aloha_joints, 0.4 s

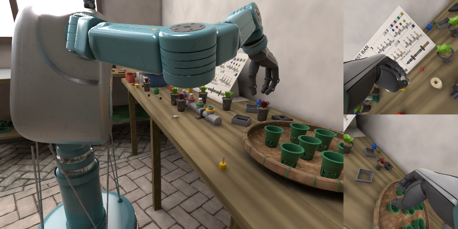R joints 89 64 -62 105 -115 76 -142, 590 -341 933, 0 0 -100, 100 0 0, 30, tips 15 24 125, 24 69 125, 6 69 125. L joints 76 45 -45 102 51 -87 35, 618 261 916, 0 1 -100, -100 8 0, 8, tips 15 -36 123, 23 -60 125, 6 -58 124. Torso joints 186. Base. Camera 102 -825 1078, 34 87 -34, 93 -36 1
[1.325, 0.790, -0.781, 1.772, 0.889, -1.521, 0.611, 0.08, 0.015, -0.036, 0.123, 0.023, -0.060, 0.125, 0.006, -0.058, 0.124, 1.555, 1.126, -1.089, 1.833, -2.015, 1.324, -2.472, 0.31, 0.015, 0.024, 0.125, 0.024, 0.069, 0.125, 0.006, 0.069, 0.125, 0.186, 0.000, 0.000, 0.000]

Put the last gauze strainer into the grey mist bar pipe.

[1.419, 0.597, -0.839, 1.828, 0.872, -1.653, 0.707, 0.00, 0.016, -0.045, 0.120, 0.023, -0.055, 0.124, 0.006, -0.054, 0.123, 1.555, 1.126, -1.089, 1.833, -2.014, 1.323, -2.472, 0.31, 0.015, 0.024, 0.125, 0.024, 0.069, 0.125, 0.006, 0.068, 0.125, 0.186, 0.000, 0.000, 0.000]
